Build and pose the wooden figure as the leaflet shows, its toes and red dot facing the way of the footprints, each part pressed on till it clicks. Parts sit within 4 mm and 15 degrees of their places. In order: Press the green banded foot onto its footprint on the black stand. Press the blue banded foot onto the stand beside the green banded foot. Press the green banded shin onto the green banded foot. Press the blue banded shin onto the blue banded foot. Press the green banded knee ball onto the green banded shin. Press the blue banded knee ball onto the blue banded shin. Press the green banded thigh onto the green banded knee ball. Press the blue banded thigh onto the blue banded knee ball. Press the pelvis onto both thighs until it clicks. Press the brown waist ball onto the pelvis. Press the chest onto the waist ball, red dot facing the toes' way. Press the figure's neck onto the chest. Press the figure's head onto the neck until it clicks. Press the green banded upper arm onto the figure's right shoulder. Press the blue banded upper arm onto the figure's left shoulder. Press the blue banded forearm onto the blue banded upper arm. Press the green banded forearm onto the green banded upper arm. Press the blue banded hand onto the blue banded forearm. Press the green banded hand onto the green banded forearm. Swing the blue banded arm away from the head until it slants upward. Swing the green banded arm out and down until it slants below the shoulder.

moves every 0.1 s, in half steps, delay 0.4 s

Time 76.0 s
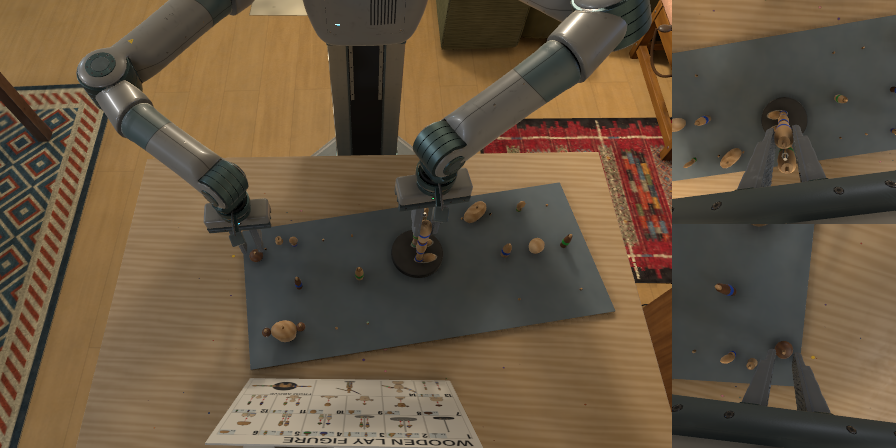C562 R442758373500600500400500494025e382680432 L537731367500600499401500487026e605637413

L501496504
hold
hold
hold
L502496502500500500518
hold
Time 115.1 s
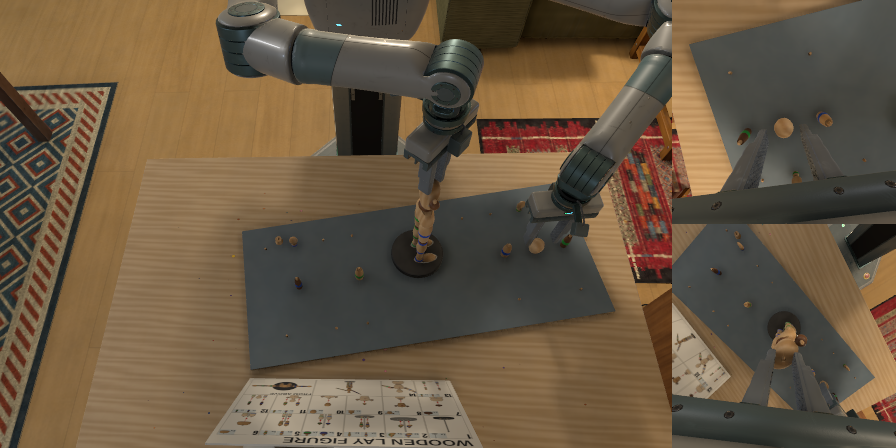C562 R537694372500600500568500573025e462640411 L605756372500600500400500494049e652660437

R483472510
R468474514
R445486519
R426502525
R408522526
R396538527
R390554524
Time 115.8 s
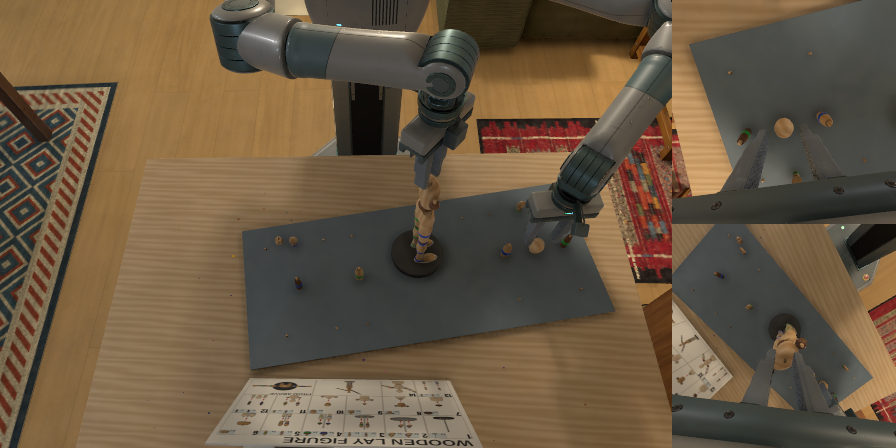C562 R534691373500600500568500573025e460638412 L605756372500600500400500494049e652660437

R390564520
R393572518502498500500
R397576517
R399580513
R400582511
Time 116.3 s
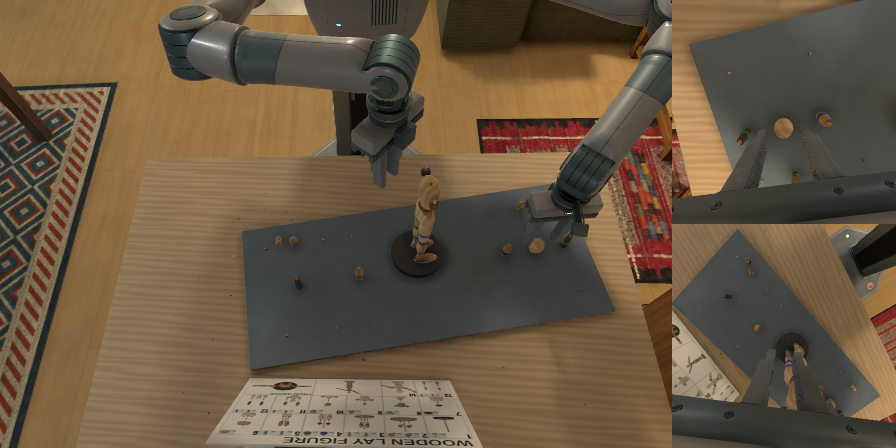C562 R514697377500600499568501573025e439641412 L604756372500600500400500494049e652660437

R402584509
R404586512
R406590510
R406590510
R408590510e427550533
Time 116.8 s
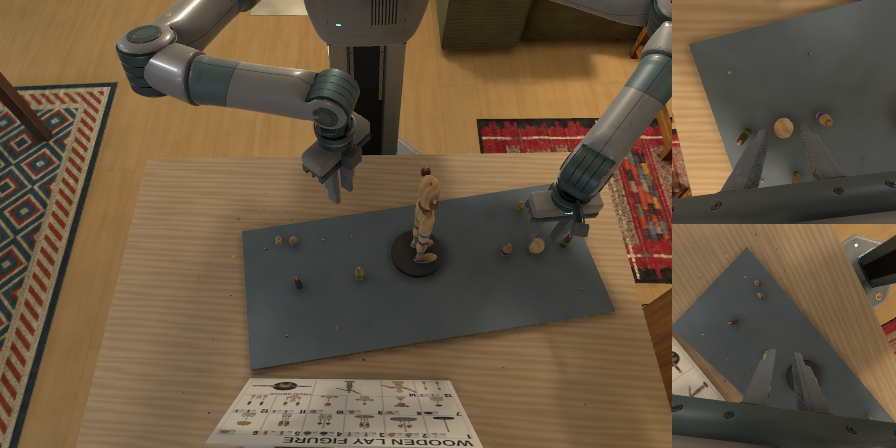C562 R493714380500600500567500574025e417651414 L605756372500600500400500494049e652660437

R408592510500498500500
R412592509
R414594511
R422592510
R432586509
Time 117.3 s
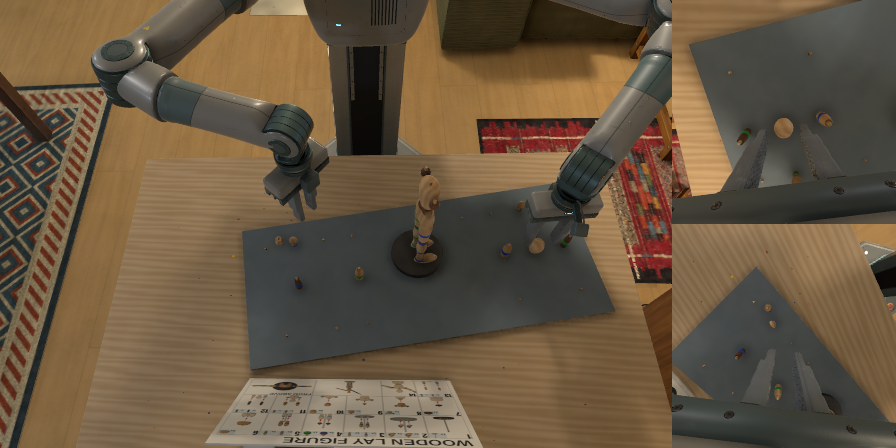C562 R474734381500600500567500574025e399663420 L605756372500600500400500494049e652660437

R453574508
R473558507
R487536504
hold
R500504502
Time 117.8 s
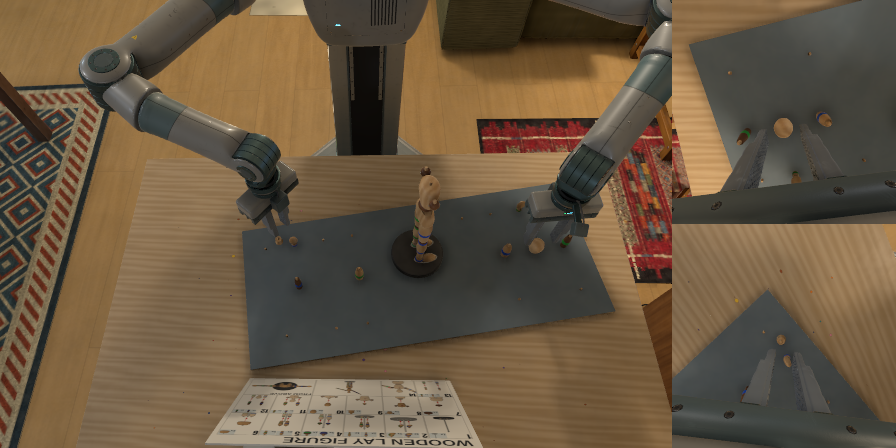C562 R457753383500600500567500575025e387674428 L604756372500600500400500494049e652660437

hold
hold
hold
hold
hold
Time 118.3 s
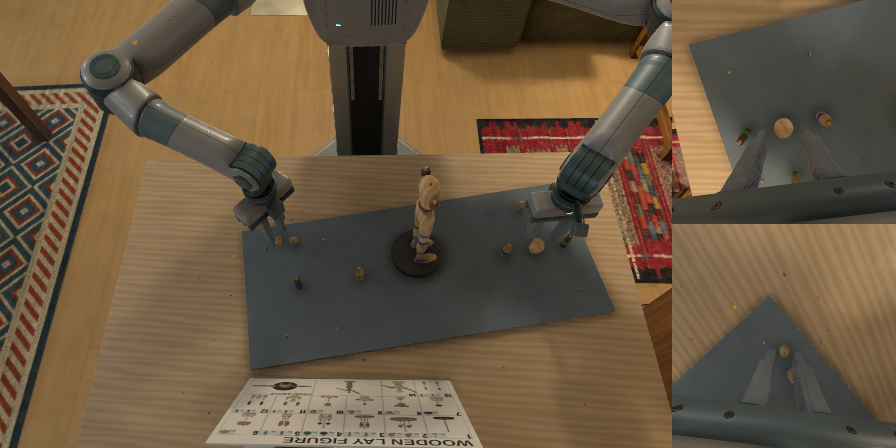C562 R455759383500600500567500574025e384678430 L604756372500600500400500494049e652660437

R502498500
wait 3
R500510502
R497522504
R497530504
R498530502
R500522502
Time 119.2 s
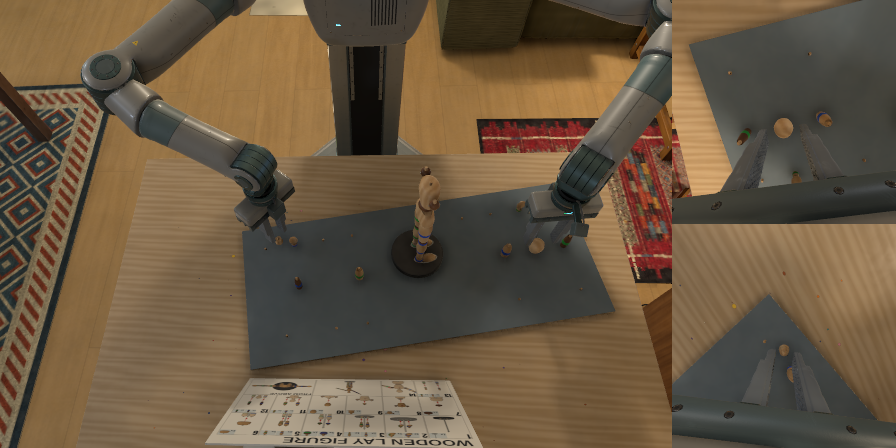C562 R455760383500600500567500574025e385678430 L604756372500600500400500494049e652660437

R500514502
hold
hold
hold
R500498502500500500474
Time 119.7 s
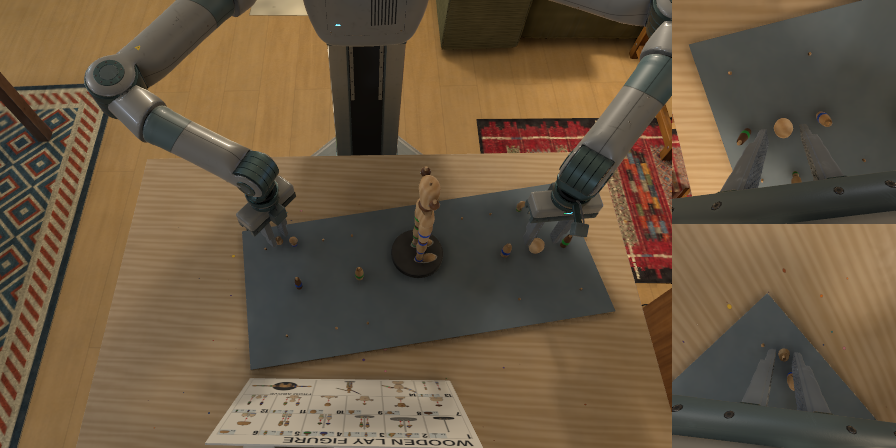C562 R455765383500600500567500575025e385681429 L604756372500600500400500494049e652660437

hold
hold
hold
hold
hold
R498488502e504492497
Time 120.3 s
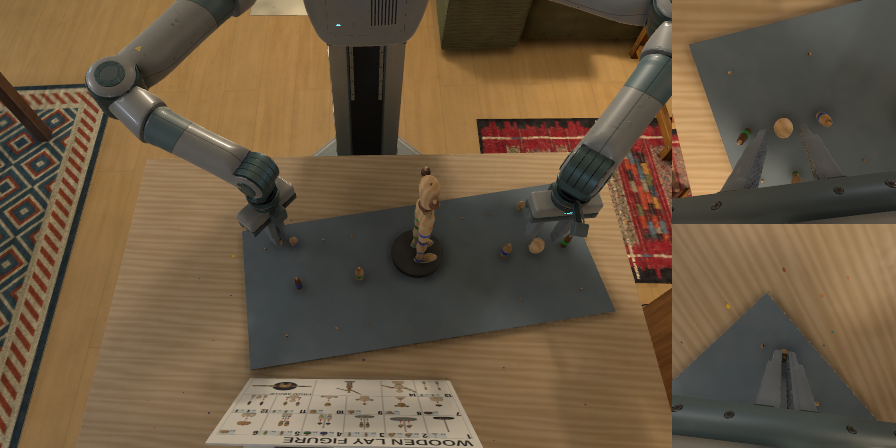C562 R455766383500600500567500574004e385682429 L604756372500600500400500494049e652660437

R498478502e500484498
R500466502
R505460505
R520440503
R536426503
R555410499
R569400495
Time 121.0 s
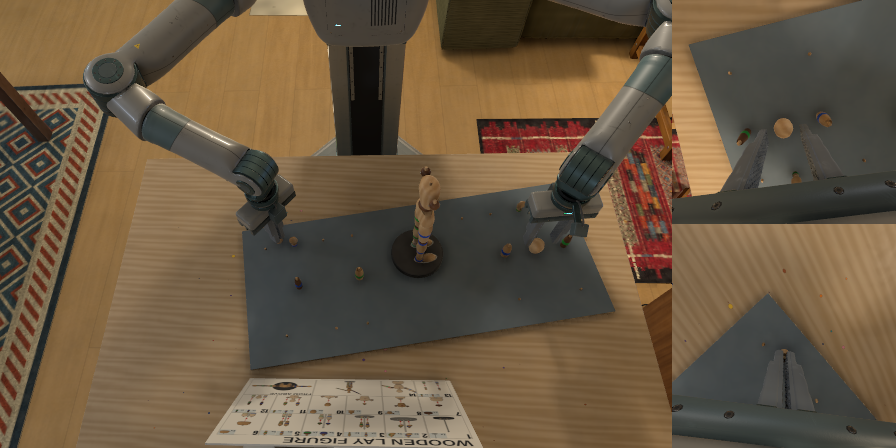C562 R455763383500600500567500575004e385680429 L604756372500600500400500494049e652660437

R580396492
R584396489500498500500
R584398489500496500500e576440459
R586400487500496500500
R588402487500496500500
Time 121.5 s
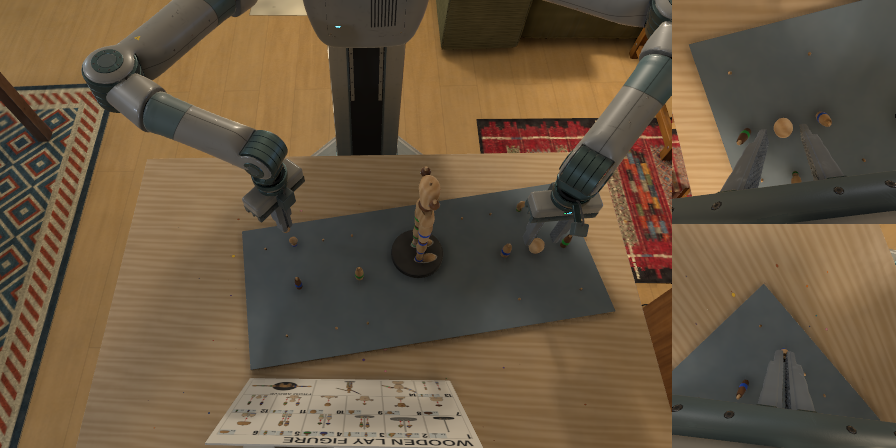C562 R463748383500600500567500575004e390672426 L604756372500600500400500494049e652660437

R590404488500496500500
R593404486500496500500
R593406486500494500500
R595408486
R597410486498496500500
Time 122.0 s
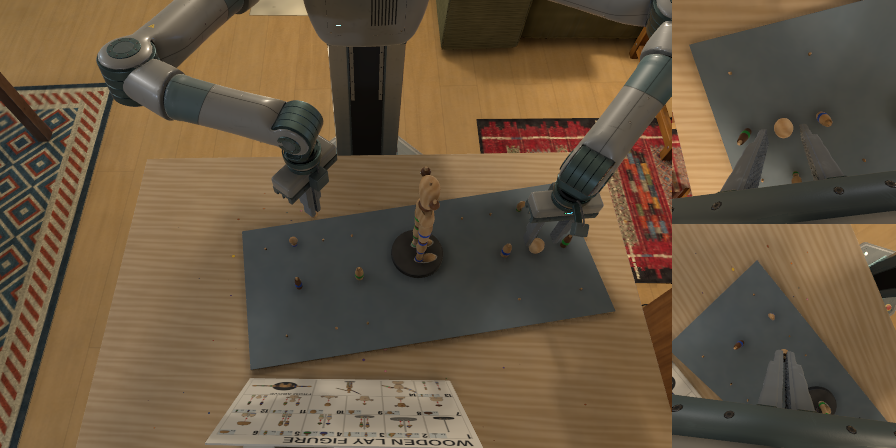C562 R482726380500600500565500576004e405660418 L604756372500600500400500494049e652660437

R599414487498496500500
R601416487
R603422487
R606426488
R604434489
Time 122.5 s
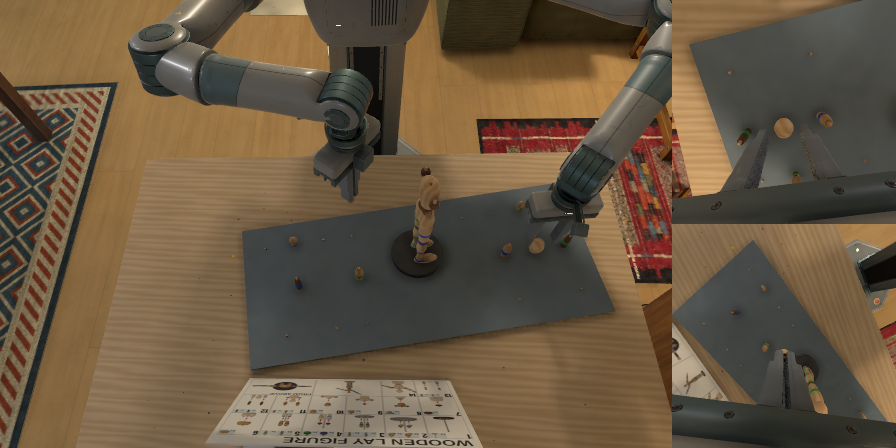C562 R502707376499600501563500578004e426649412 L605756372500600500400500494049e652660437

R598446493
R579462494
R561478498
R536496501
R518506502
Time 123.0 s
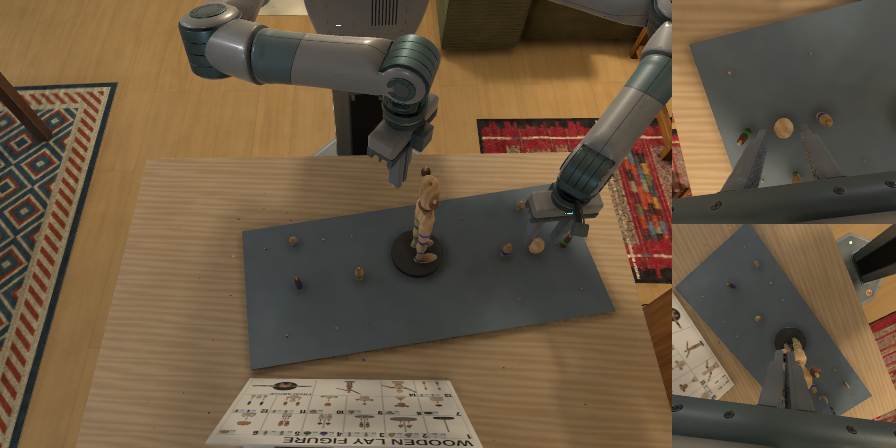C562 R524691373499600501562500579004e450639411 L605756372500600500400500494049e652660437

R506508503
hold
hold
hold
hold
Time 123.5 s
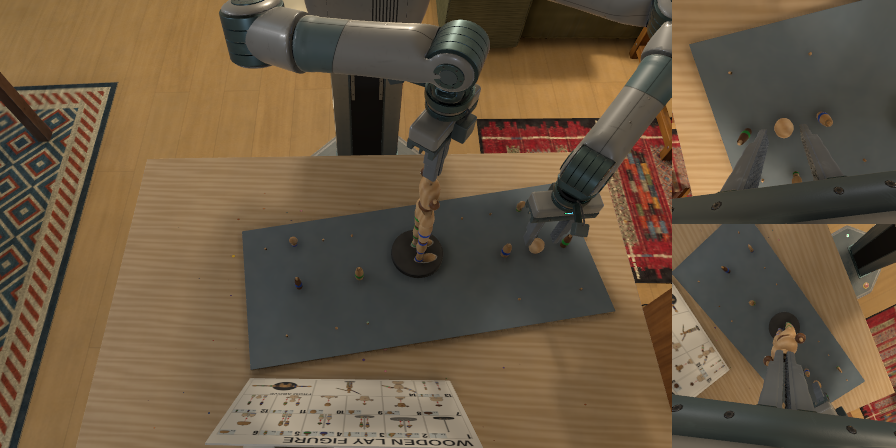C562 R537687372499600500562500579004e464637413 L605756372500600500400500494049e652660437

hold
R496498503
R494498503
hold
hold
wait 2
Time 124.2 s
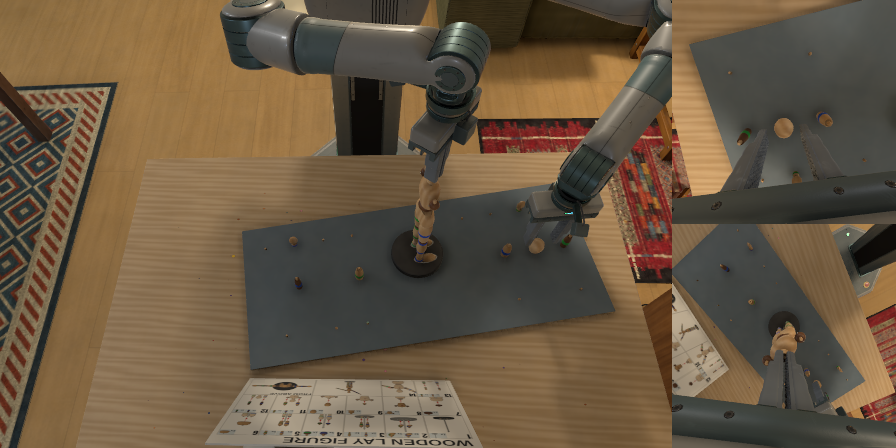C562 R537687372499600500562500579004e465638413 L605756372500600500400500494049e652660437

R497500504500500498500 L500512502
R497504504 L500524502
R497508504 L498536502
R498512502 L498536502
R498512502 L498532502
R497514504 L499524504
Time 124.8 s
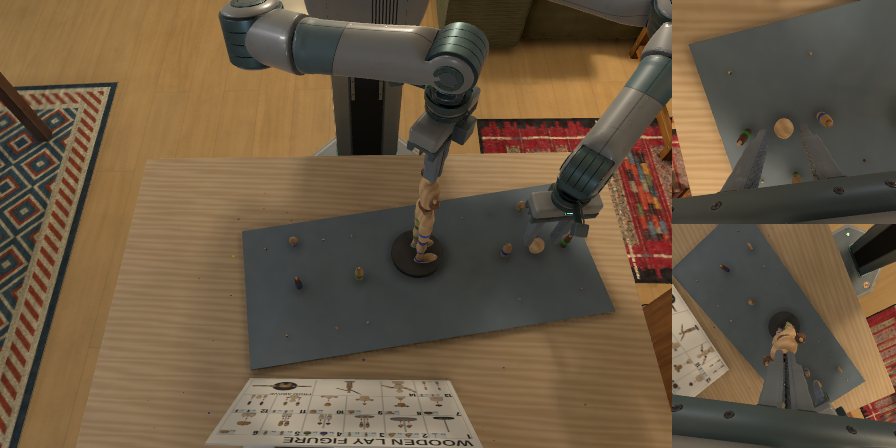C562 R537688372500600500562500579004e464638413 L605757372500600500400500494049e652660437

R497516504 L498514502498500500500
R497518504 L498508502498500500460
R497520504 L498504502498500500460
R498522502 L498502502500500500460
R498524502500500500500 L498500500500500500490
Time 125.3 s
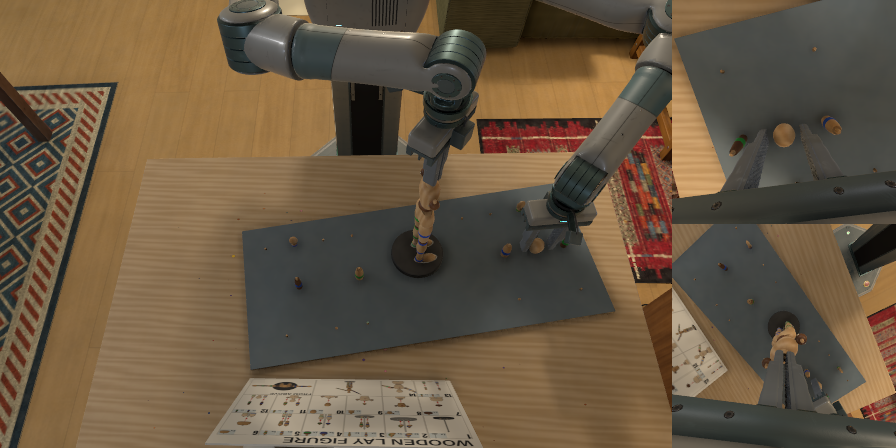C562 R537690372500600500562500579004e463639412 L605764372500600500400500494049e651664436

R498522502 L498500500500500500490
R498508502 L498500500500500500490
R498496502
R498494502
hold
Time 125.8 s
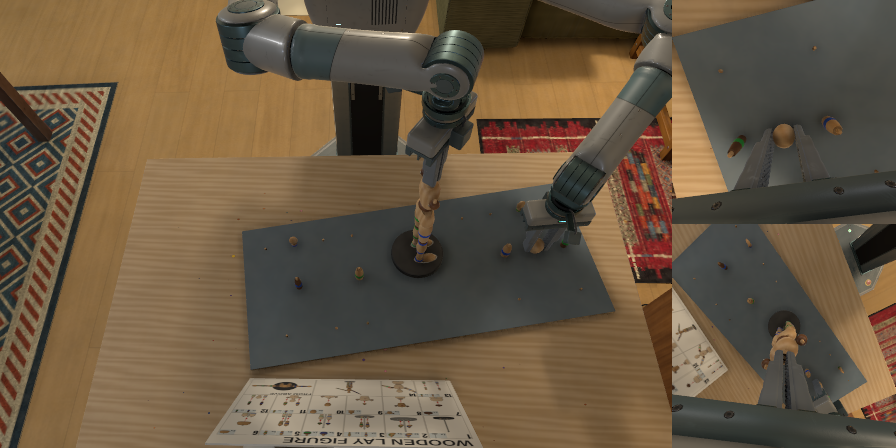C562 R537691372501600499562500579004e463640412 L605765372500600500400500494031e651664435

L500500502
hold
hold
R497494504500500500522
hold
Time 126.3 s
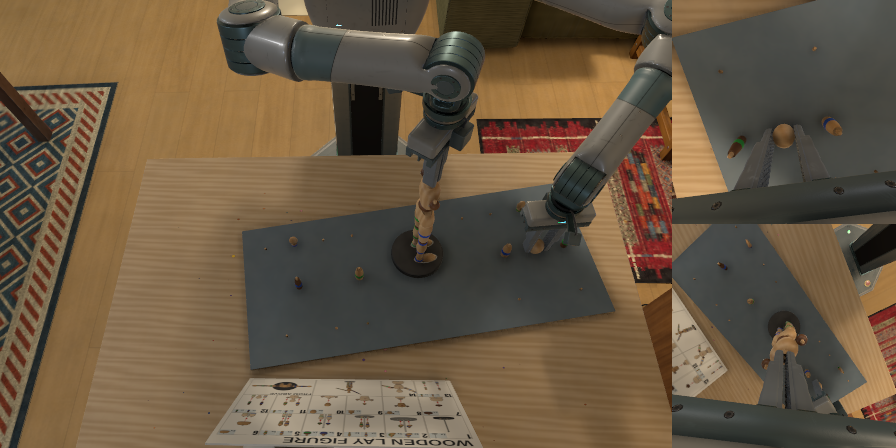C562 R537691372500600500562500579004e463640412 L605765372500600500400500494031e651664435

hold
hold
R496494501 L500494502
R494484503 L500486502
R485476504500502500500 L498474502
R471476506500506500500 L494466503
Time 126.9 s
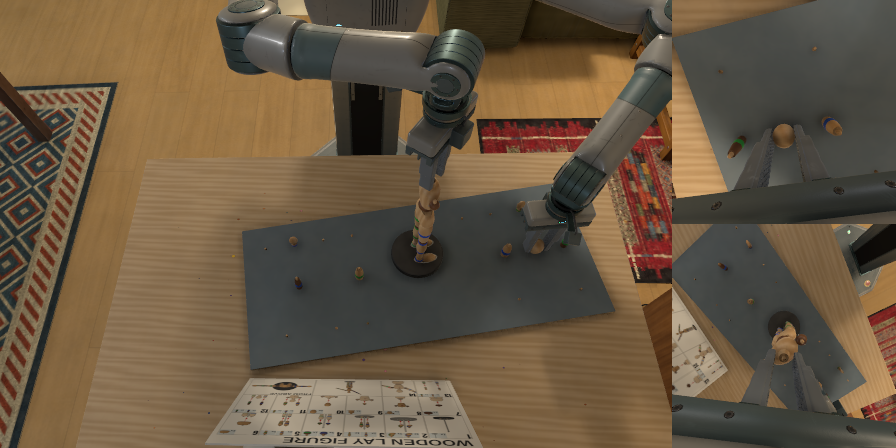C562 R537690372500600500562500579026e463639412 L605765372500600500400500494031e651664436

R455486506500516500500 L485458504
R439502504500526500500 L475450505e489474492
R427526501500534500500 L459436505
R420554496500540500500 L443420505
R418580491500542500500 L429408505
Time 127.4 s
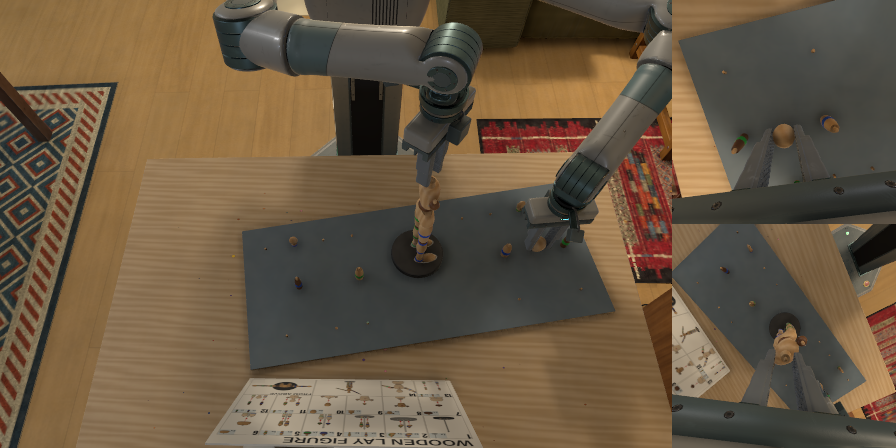C562 R535688372500600500562500578026e462638412 L605762372500600500400500494031e651663436

R425598486500542500500e431548489 L421402506
R434610483500540500500e443554489 L419400506502498500500
R444618481500536500500 L419398506
R451620477500534500500 L421396506
R457622474500534500500 L423394504500498500500e449440477
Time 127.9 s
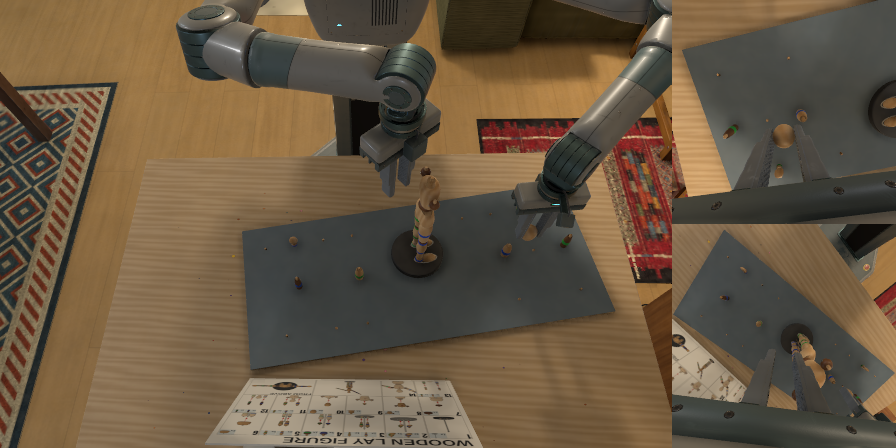C562 R520697371500600499581500558026e446641411 L594747372500600499400500494031e649656435

R461622471500534500500 L423394502500496500500
R466624469500536500500 L425392502
R470620470500536500500 L427392503500496500500
R474614470500538500500 L425392500500496500500
R481596475498532500500 L426392498
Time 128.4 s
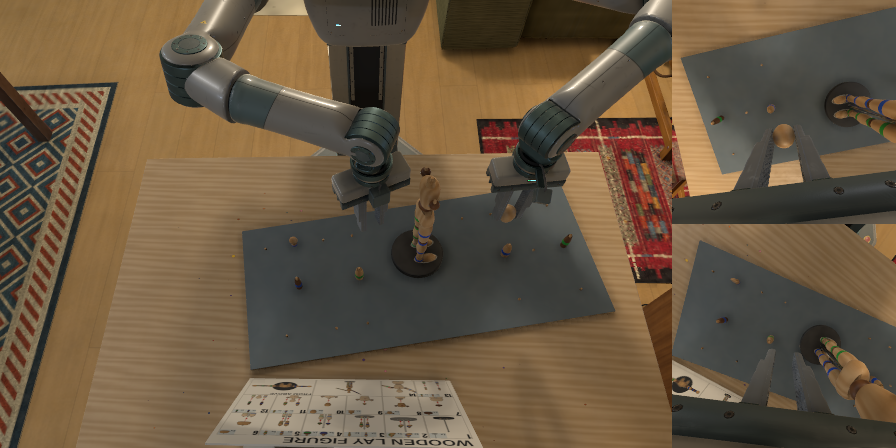C562 R509722365500600500594500535026e436653409 L578725373500600500400500493031e641644431

R486576484498524500500 L424394498500496500500
R491550493 L421396500e425444484
R494526499498506500500 L415402501500496500500
R498508502 L411412502
L409426502
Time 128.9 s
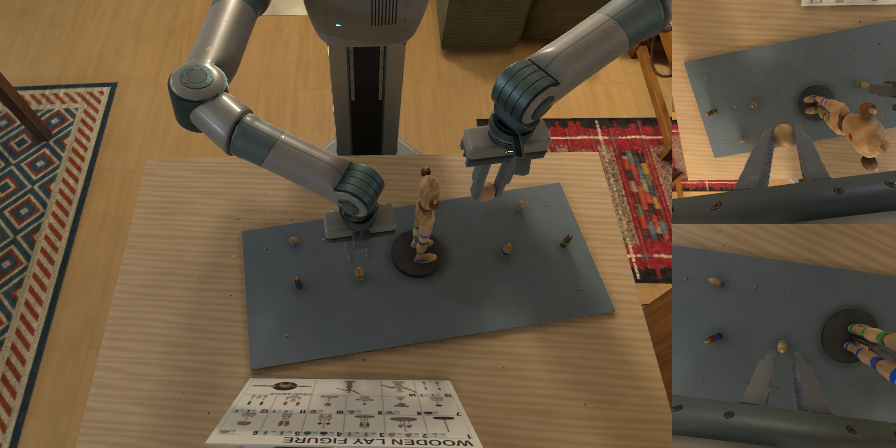C562 R503746359500600501600500510026e434667407 L563703372500600500401500490031e629632428

L419448502
L435468502
L455488502
L473502503
L487508504
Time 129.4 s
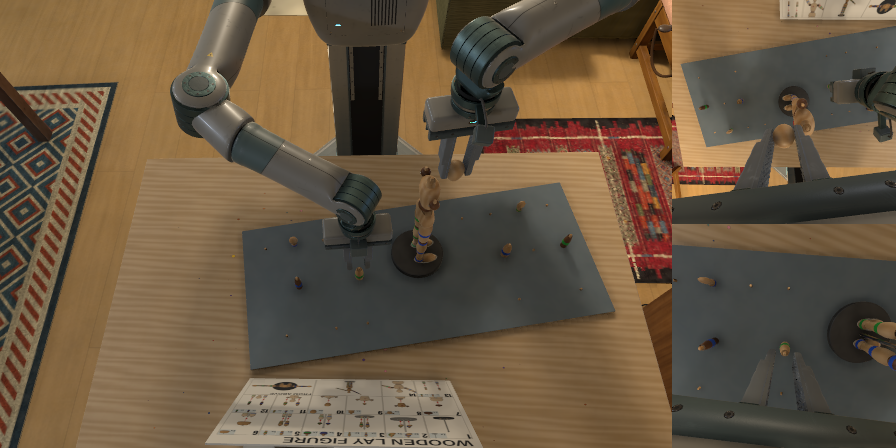C562 R503751358500600500600500506026e434671407 L545684372500600500401500488031e614621425

L496506503
hold
hold
hold
hold
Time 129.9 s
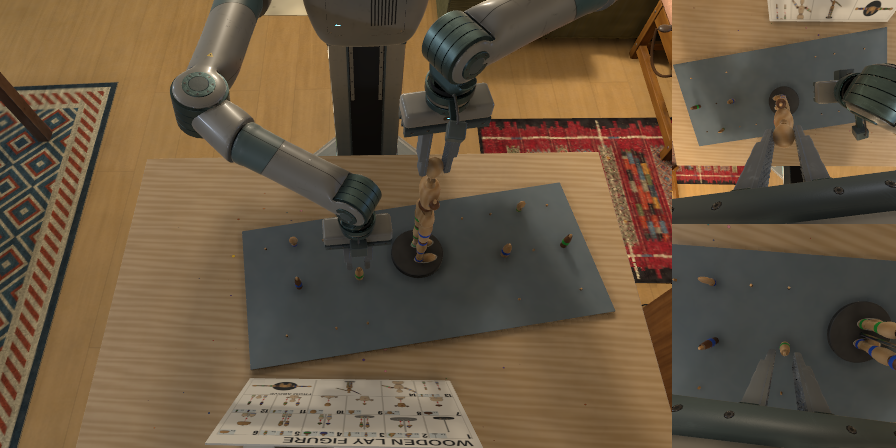C562 R503751358500600500600500506026e434671407 L537683372500600500401500488031e606619423

hold
hold
R502498502
L499500504
hold
hold
L500498502
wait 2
L500500502
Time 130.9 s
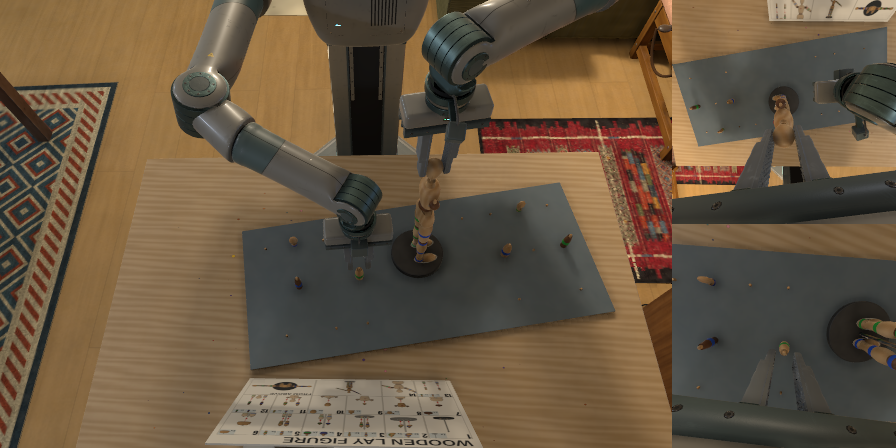C562 R503751358500600500600500506026e434671407 L537683372500600500401500488031e606619422

L500502502498500500500
L500506502
L499508504
L499508504
L497506504
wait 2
L500502502
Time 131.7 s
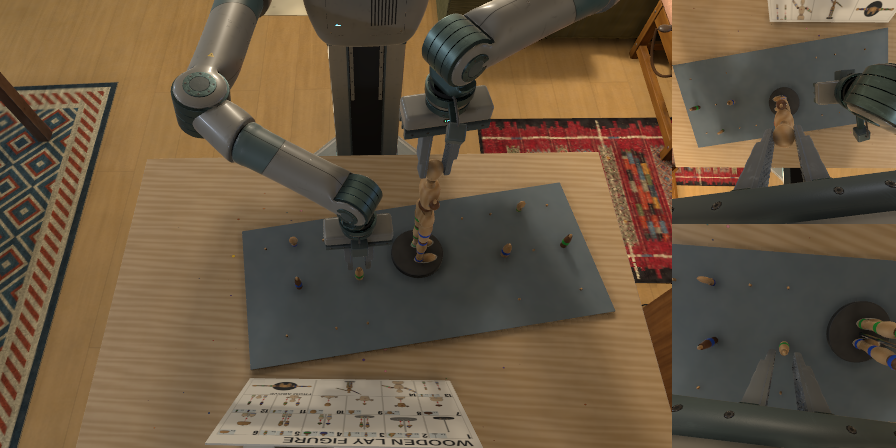C562 R503751358500600500600500506026e434671407 L537685372500600499401500488031e606620422

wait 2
R500510502 L500504502
R500522502 L500508502500500500518
R500530502
R498528502
R497520504 L498492502
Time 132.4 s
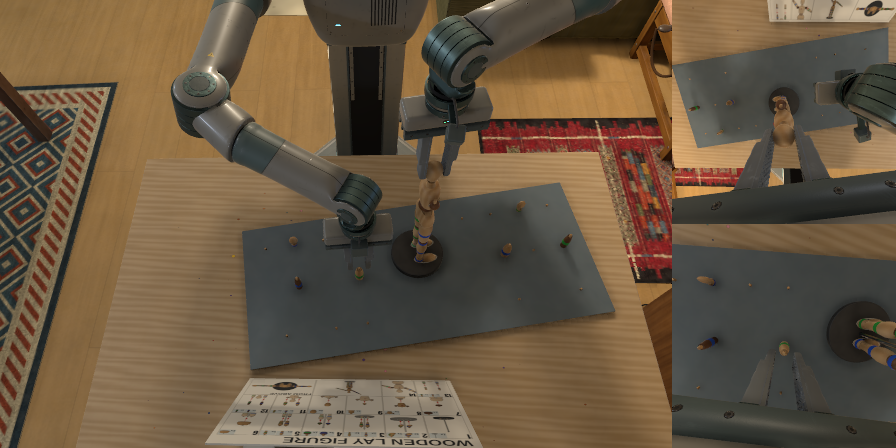C562 R503751358500600500600500506026e434671407 L537685372500600499401500488031e606620422

R497512504 L497480504
L497470506
R499500504500500500474 L499466504
L499468504
L500472502
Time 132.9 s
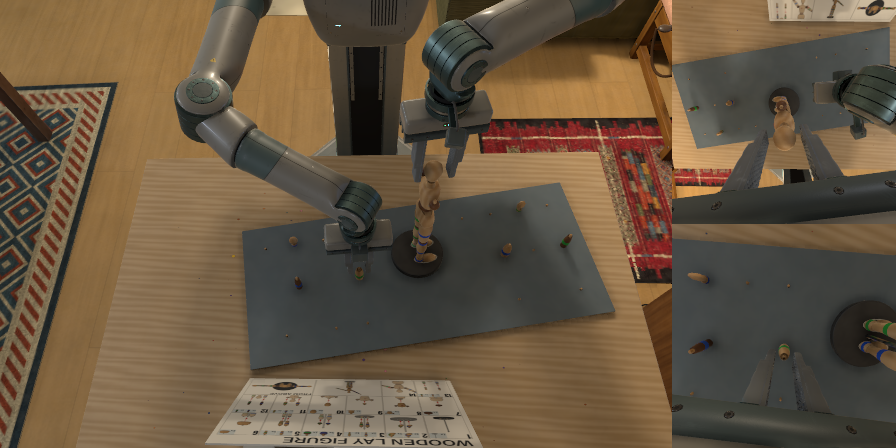C562 R503757358500600500600500506026e434674407 L537686371500600499401500488049e607620422

L500482502
hold
hold
R500500502 L500498502500500500460
L500498502500500500460
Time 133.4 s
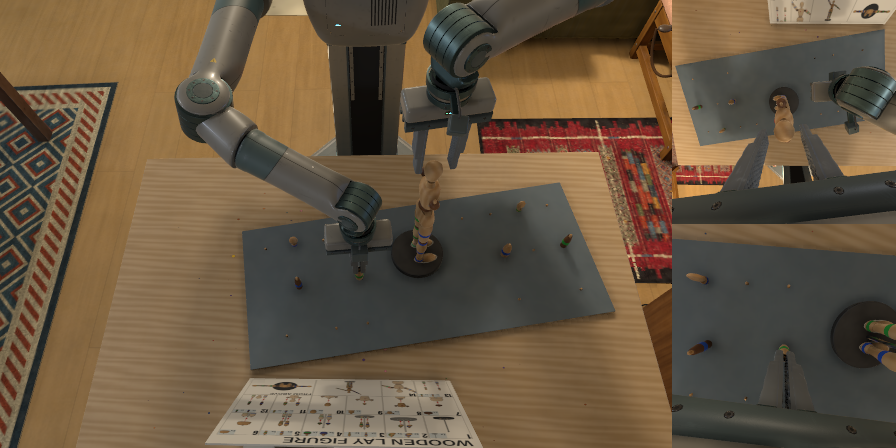C562 R503757358500600500600500506004e434675407 L537680372500600499401500488049e606618423

L499498504500500500466
hold
hold
L500512502
L500520502
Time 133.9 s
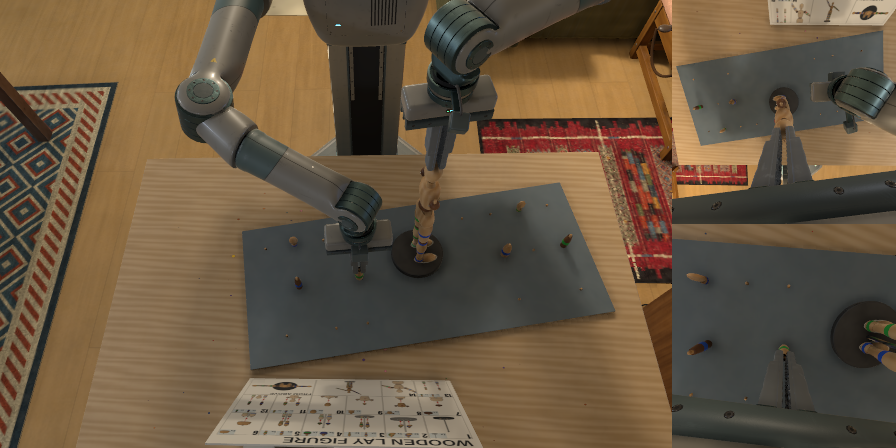C562 R503757358500600500600500506004e435675407 L537679372500600499401500488000e606618423

L500528502
L500528500
L500524500
L500522500
L500508500e492500497
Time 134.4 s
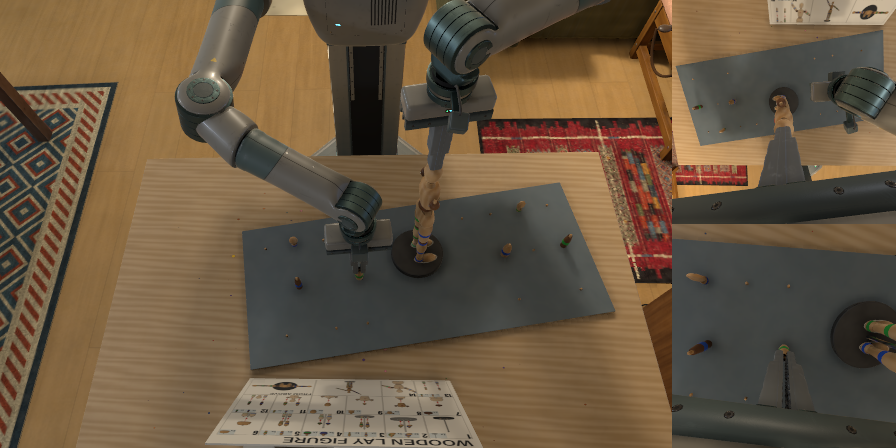C562 R503757358500600500600500506004e435675407 L537680372500600499401500488000e606618423

L502492500
L502490500
L500490502
hold
hold
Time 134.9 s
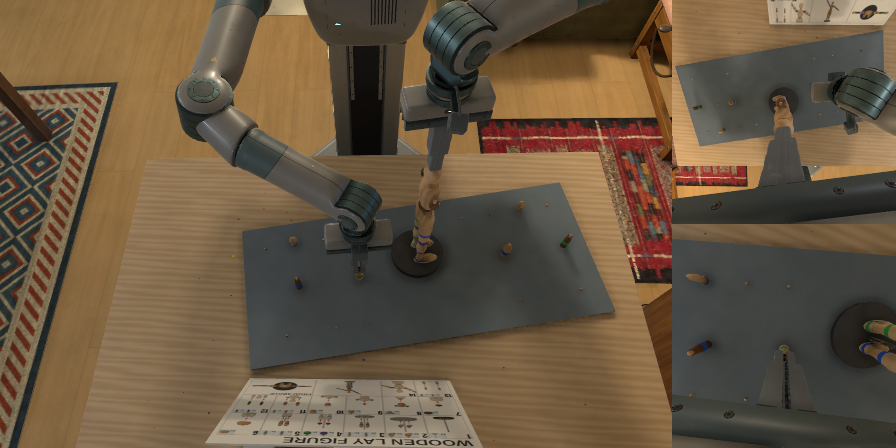C562 R503757358500600500600500506004e435675407 L537680372500600499401500488000e606618423

hold
hold
R498490502 L514494504498500500526
R500480502 L531492506
R499466504 L551498509494502499500
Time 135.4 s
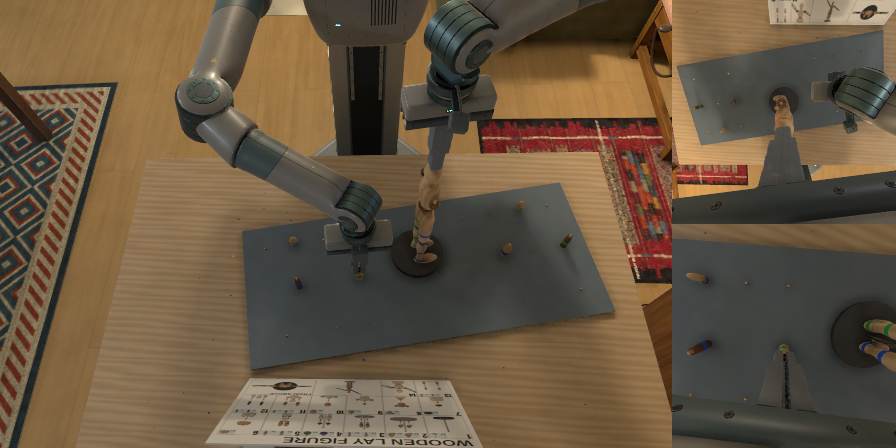C562 R503757358500600500600500506004e435675407 L537679372500600499401500488000e605617424

R503456510 L567514511494504499500
R504440519 L577542510492504499500
R507422527 L584566507492504499500
R507402535 L584588505492504499500
R508388543 L580600502e573554512
R510378548 L574610502494502499500e567558511
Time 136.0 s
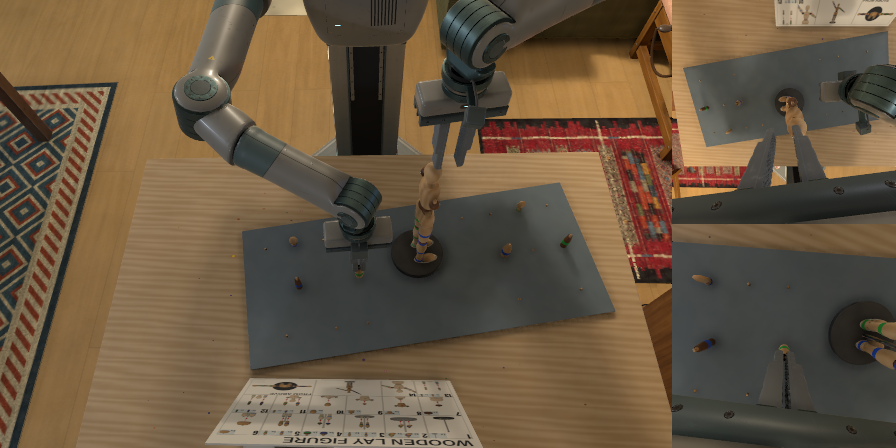C562 R503753358500600500600500506004e434672407 L544679372500600497401500489026e612617426

R510376548 L569612499494502499500e558558508
R514376546 L565614498
R520376545 L563614496496502499500
R529378544502498500500e522426515 L559616496496502499500
R535378541502496500500 L559618494494502499500
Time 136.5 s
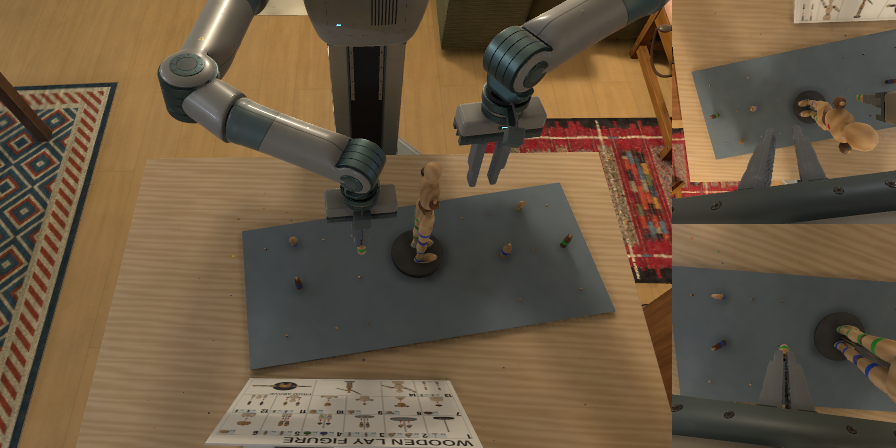C562 R505733365500600499600500506004e431660409 L562697373500600492400500491026e629627430

R543380538 L557618493494502499500
R554384535500496500500 L555618493494502499500e532562504
R565392531500496500500 L551612495496502499500
R575398526500494500500 L545604494
R582414521500494500500 L535584494
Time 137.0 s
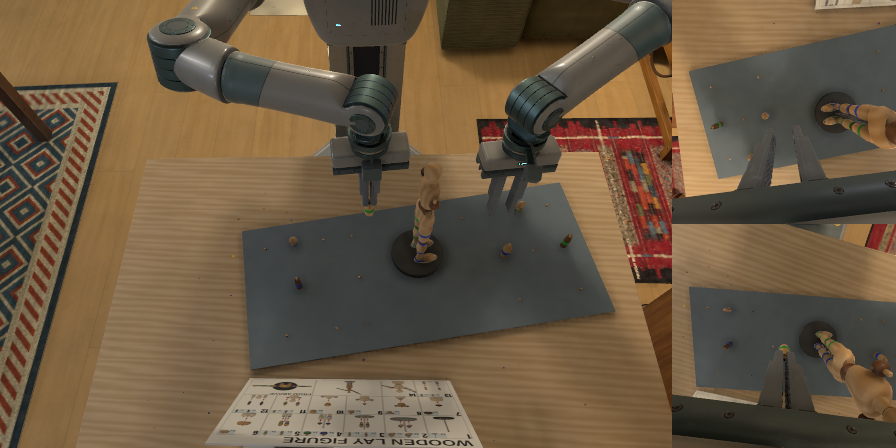C562 R510707374500600500600500507004e433644412 L575722371501599489400500493026e640640432

R583430515 L523564497
R571454511500496500500 L508536499
R554472507
R532492504498498498500 L498500502
R516504502
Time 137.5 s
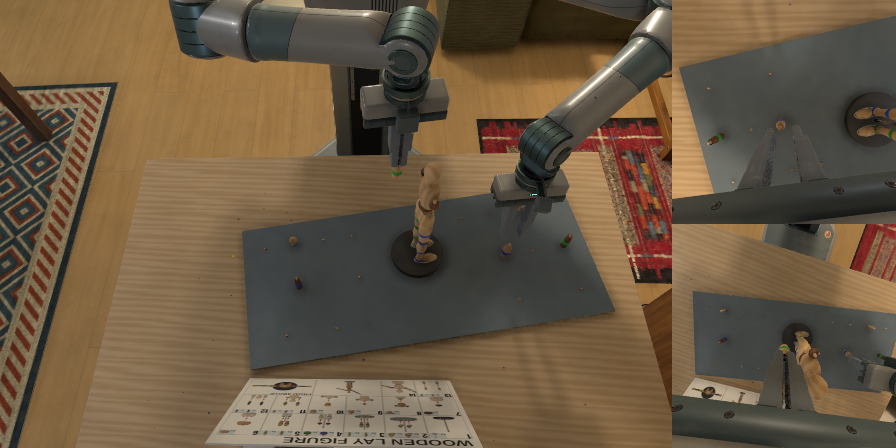C562 R524685380500600500599500510004e448632415 L586746370501599487400500494026e646653433

R506506503
hold
hold
hold
hold
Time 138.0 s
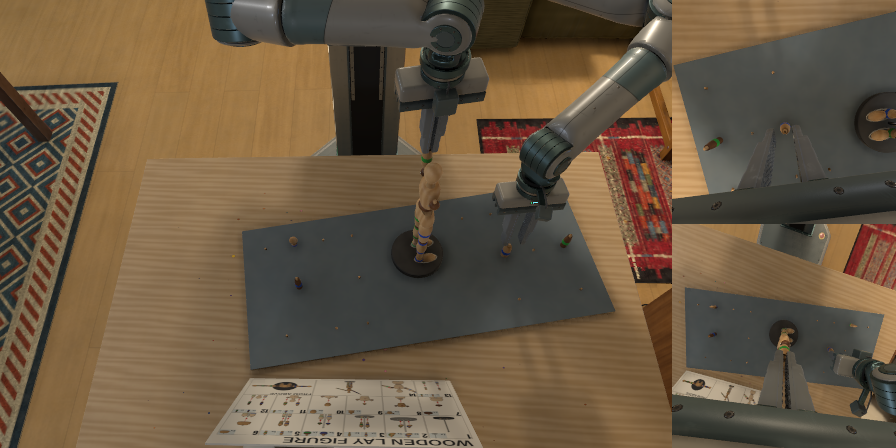C562 R536679381500600500599500512004e460629416 L588751369501599486400500494026e646655433

hold
hold
hold
R496498503 L496498501
hold
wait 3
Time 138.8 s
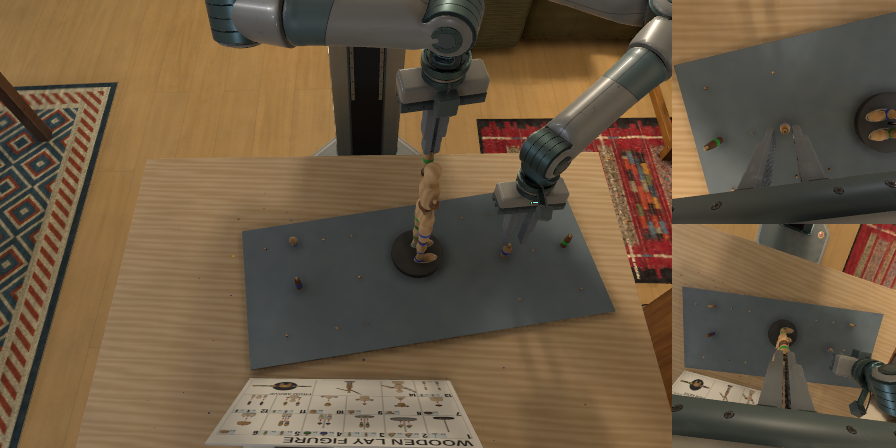C562 R536680381500600500599500512004e460629416 L588751369501599486400500494026e647655433

R498502502 L497510504
R498504502 L497522504
R498508502 L497530504
R498512502 L498530502
R498514502 L500522502e493508491
R496514503 L500514502
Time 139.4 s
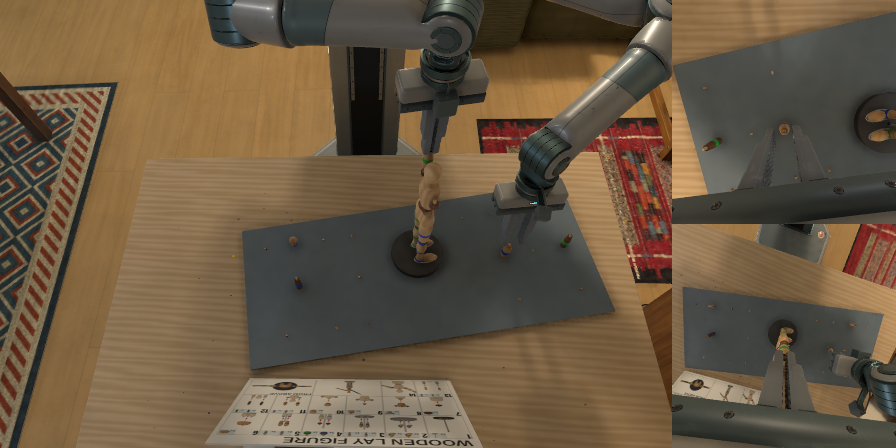C562 R536680381500600500599500512004e460629416 L587751369501599486400500494026e646655432

R496514503
R496518503 L498500502498500500474
R498520502
R498524502 L498498502
R498524500
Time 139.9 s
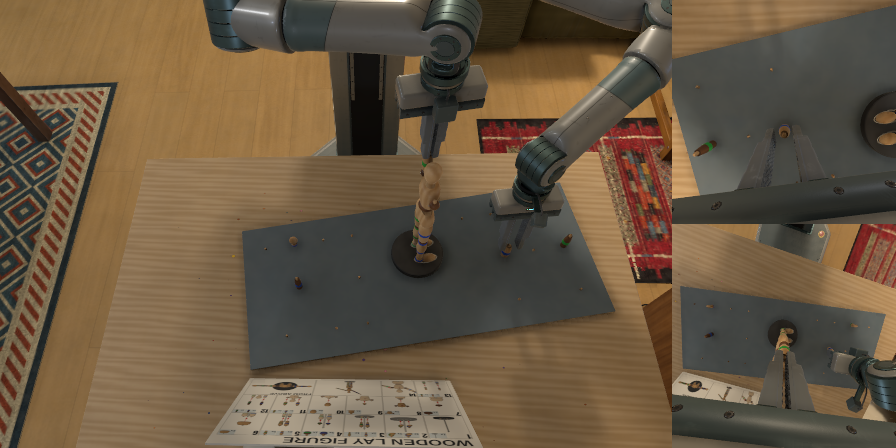C562 R536683381500600500599500512004e459631415 L587757369501599486400500494026e646658431

R498520500
R498508498
R498496500
R498494500
hold
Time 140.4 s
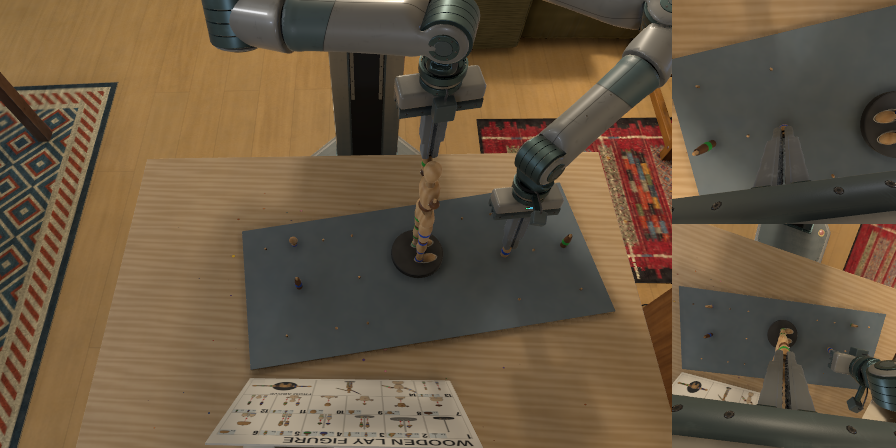C562 R536684381500600499599500512005e459631415 L587757369501599486400500494004e646658431

R496494501
hold
hold
R497494504500500500521
hold
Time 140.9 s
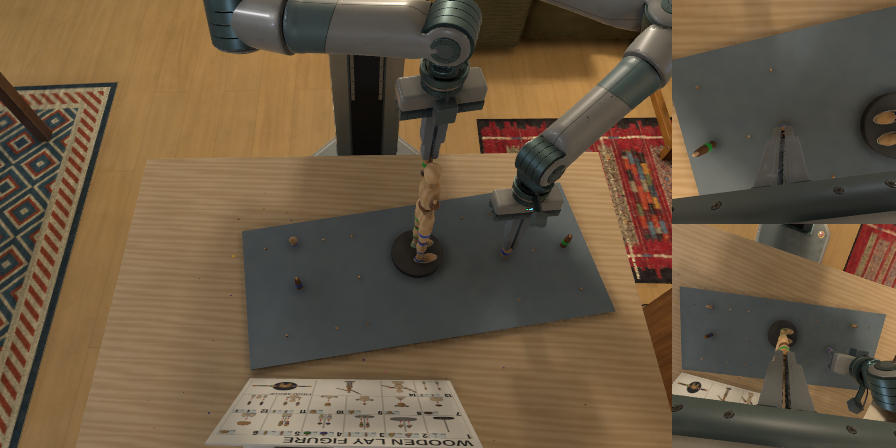C562 R536684381500600500599500512004e459631415 L587757369501599486400500494004e646658431

hold
R497498504
R496494501 L497494504
R494484501 L497484504
R484476502498496500500 L496472501
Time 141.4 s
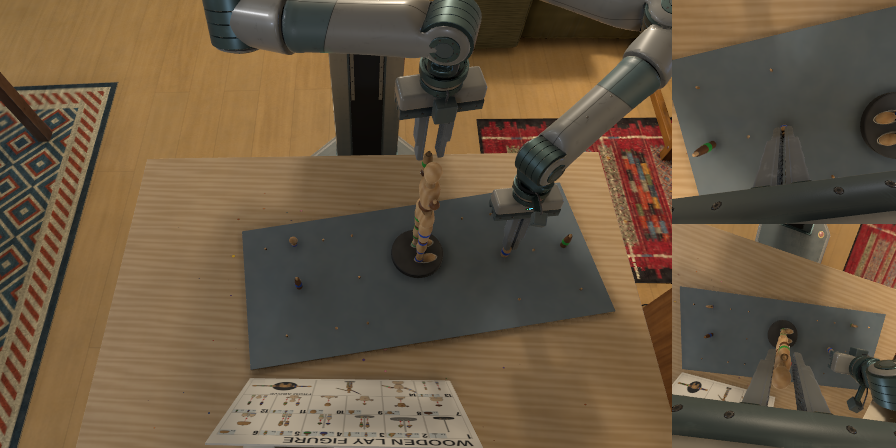C562 R536683381500600500599500512025e459631415 L587757369501599486400500494005e646658431

R469472502496490499500 L492464501
R448480497494482499500 L482452502
R427496488492476499500 L467436502500498500500
R410520480492472497500 L454416500
R399542473492472497500 L444398495500496498500e462446483
R393562468492472497500 L441384492500496498500e458436484
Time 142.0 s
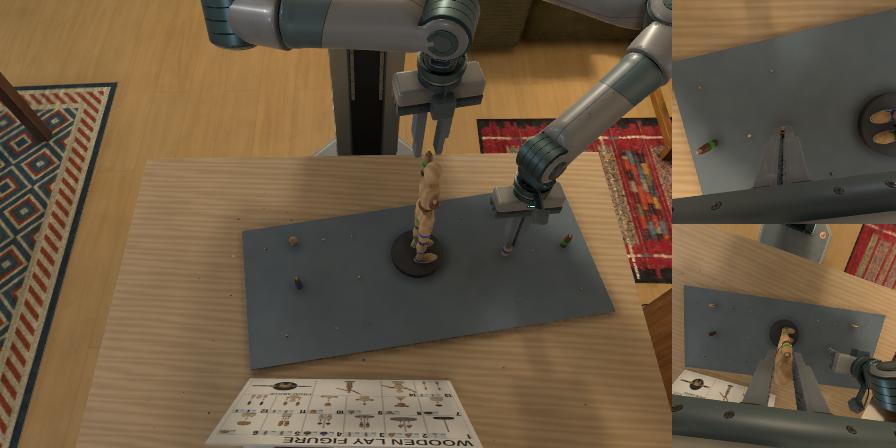C562 R534680380500600499599500514025e457629416 L587754369501599486400500494005e646656432

R398576464494474497500 L443378489500496500500e454436484
R404586463494476497500 L445376489500496500500
R412590462494478497500 L449376487500496500500
R416594463494480499500 L449376487500496500500
R416598463494480499500 L447376487500496500500
